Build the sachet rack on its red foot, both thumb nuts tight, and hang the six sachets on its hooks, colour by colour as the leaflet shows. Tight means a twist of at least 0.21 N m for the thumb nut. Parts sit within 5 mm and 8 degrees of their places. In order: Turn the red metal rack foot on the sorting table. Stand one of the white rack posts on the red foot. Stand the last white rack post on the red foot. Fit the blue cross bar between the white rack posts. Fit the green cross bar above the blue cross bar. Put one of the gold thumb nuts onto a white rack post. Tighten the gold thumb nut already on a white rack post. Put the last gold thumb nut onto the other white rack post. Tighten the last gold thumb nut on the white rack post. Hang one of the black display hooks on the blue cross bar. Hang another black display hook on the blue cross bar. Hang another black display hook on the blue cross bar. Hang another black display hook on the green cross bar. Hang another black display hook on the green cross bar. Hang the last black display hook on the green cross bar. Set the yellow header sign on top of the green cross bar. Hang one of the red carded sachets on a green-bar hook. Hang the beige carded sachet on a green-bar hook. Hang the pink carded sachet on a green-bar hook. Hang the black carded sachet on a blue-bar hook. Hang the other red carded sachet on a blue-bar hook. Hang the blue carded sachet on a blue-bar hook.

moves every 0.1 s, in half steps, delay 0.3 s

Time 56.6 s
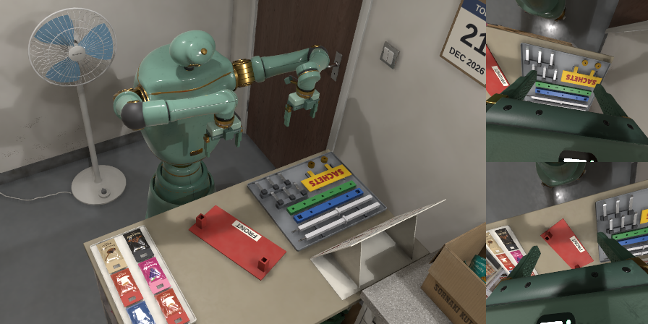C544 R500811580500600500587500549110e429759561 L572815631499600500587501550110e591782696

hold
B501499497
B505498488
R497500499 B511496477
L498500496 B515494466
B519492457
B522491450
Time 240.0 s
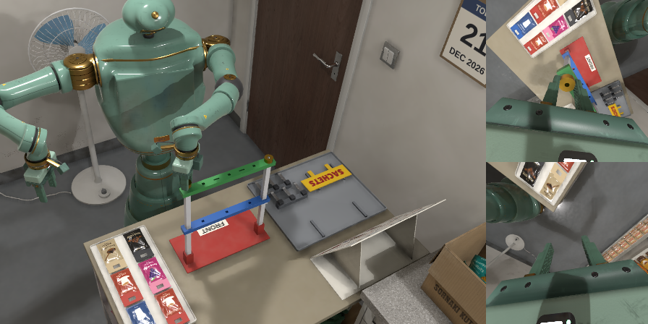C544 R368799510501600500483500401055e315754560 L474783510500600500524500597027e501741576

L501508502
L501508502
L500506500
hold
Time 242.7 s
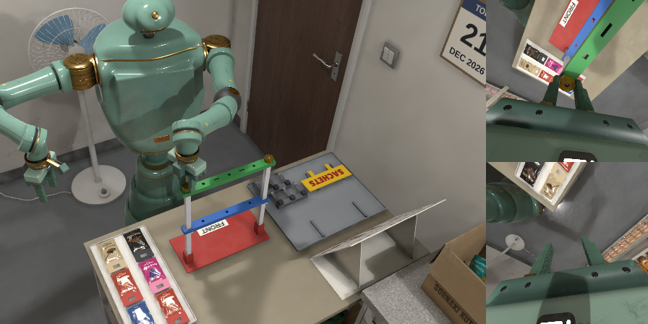C544 R368799510501600500483500401055e315754560 L474787510499600499572500430028e500752574

L500498500499540498500
L500498500499546498500
L501498502499572498500e502496499
L501498502499602498500e504494500
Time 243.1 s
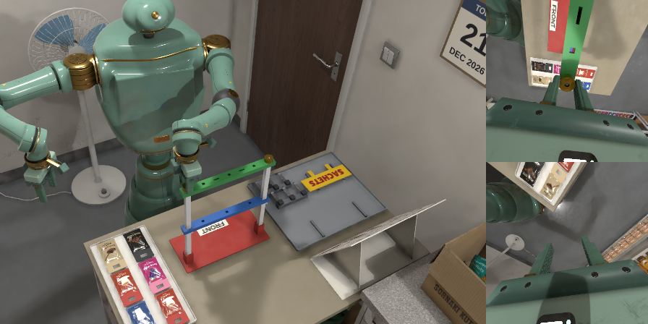C544 R368799510501600500483500401055e315754560 L474787510499600500541500409028e499753574

L501498502499620498500
L500498500499620498500e497498499
L500498500499622498500
L500498500499616498500e500496500
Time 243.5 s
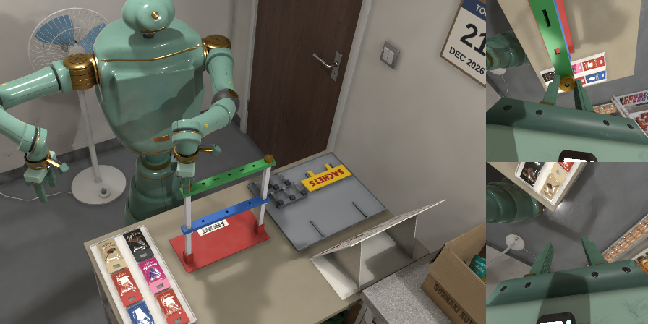C544 R368799510501600500483500401055e315754560 L474787510500600500490500401028e499753574

L501498502500590500500
L501498502500558500500
L501498502500544500500e502496499
L500498500500540500500
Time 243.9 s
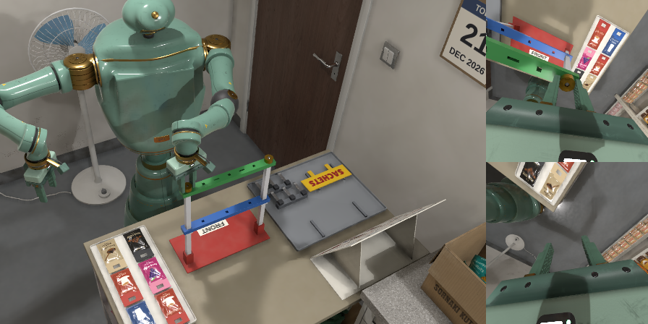C544 R368799510501600500483500401055e315754560 L474787510500600500417500444028e499753574

L500498500500540500500
L501498502500546500500
L499498503500574500500e502494499
L501498502500596500500
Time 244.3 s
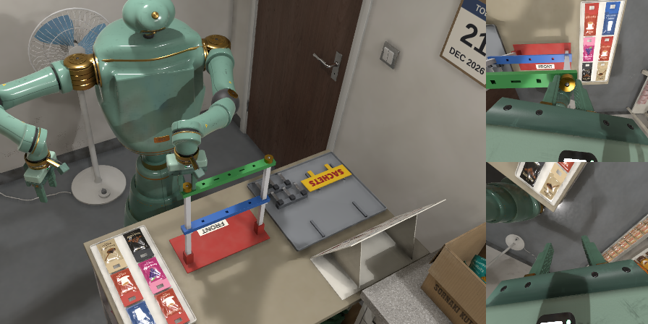C544 R368799510501600500483500401055e315754560 L474787510500600500403500478028e499753574

L501498502499584498500e499496498
L500498500499560498500
L500498500500544500500
L501498502500540500500
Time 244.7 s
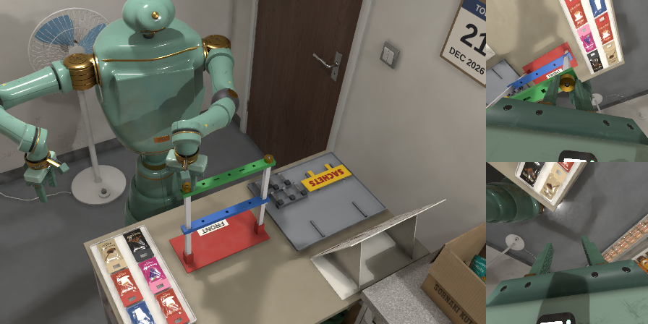C544 R368798510501600500483500401055e315754560 L474787510500600500404500528028e499753574

L499498503500540500500
L501498502500546500500
L500498500500572500500
L498498501500594500500
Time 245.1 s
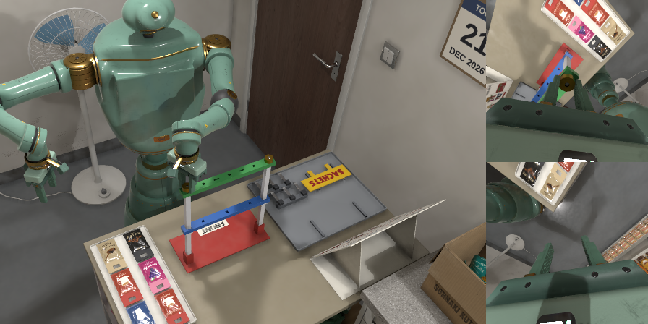C544 R368799510501600500483500401055e315754560 L474787510500600500419500559028e498754574

L499498503499570498500
hold
hold
L500498500500500500500
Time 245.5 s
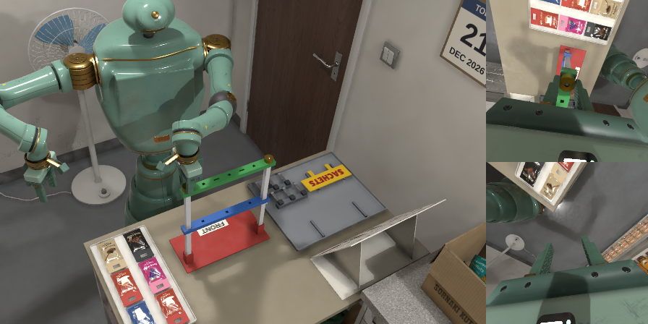C544 R368799510501600500483500401055e315754560 L474787510500600500461500592028e497756574

hold
hold
L501498502500500500514
hold
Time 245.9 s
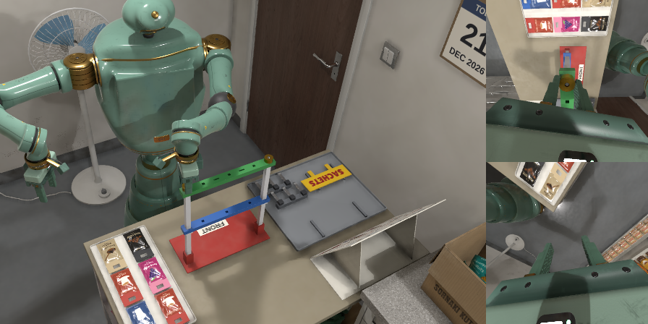C544 R368798510501600500483500401055e315754560 L474787510500600500472500596028e496756574

hold
hold
L498498501500492500500
L498498501500452500500
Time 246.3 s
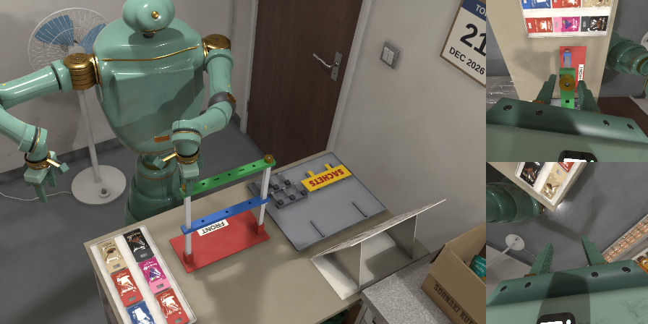C544 R368799510501600500483500401055e315754560 L474787510500600500472500596042e496756574

L501498502500406500500
L501500502500382500500
L501498502500378500500
L500498500500378500500
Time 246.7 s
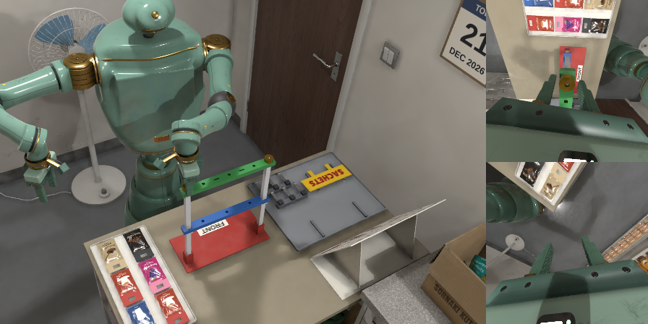C544 R368799510501600500483500401055e315754560 L474786510500600500459500591042e496755574

L500498500500378500500
L501500502498380501500
L501498502498380501500
L501498502500378500500
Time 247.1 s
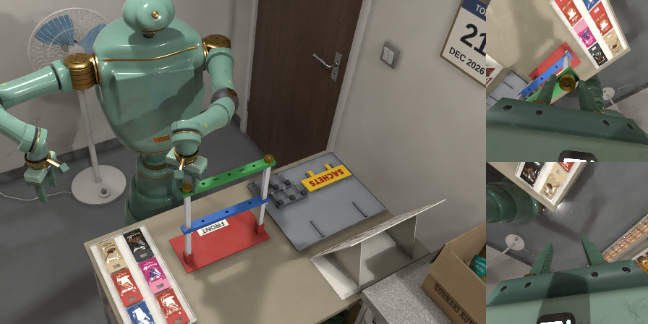C544 R368799510501600500483500401055e315754560 L474786510500600501404500528042e499752574

L500498500500376500500
L500498500500378500500
L501500502501380502500
L503500501498380501500
